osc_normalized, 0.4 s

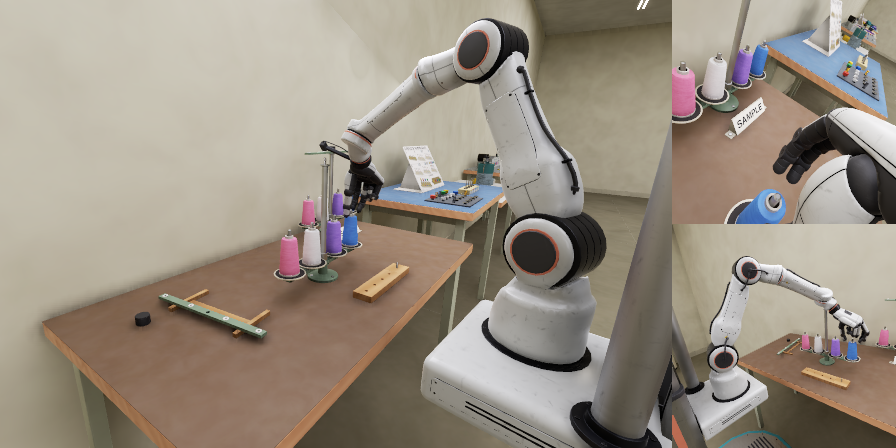R 690 -270 198, 19 3 -98, 26 -97 3, 61, tips 21 25 177, 34 107 178, 9 107 178, -14 58 85, -31 57 77. Base. Camera -11 640 458, 62 -73 -27, -76 -65 3

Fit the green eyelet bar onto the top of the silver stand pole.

[-0.128, 0.235, 0.194, -0.006, 0.048, -0.074, 0.08, 0.000, 0.000, 0.000, 0.000, 0.000, 0.000, 0.000, 0.000, 0.000, 0.001, 0.012, 0.036, 0.001, 0.002, 0.005, 0.000, 0.000, 0.000]
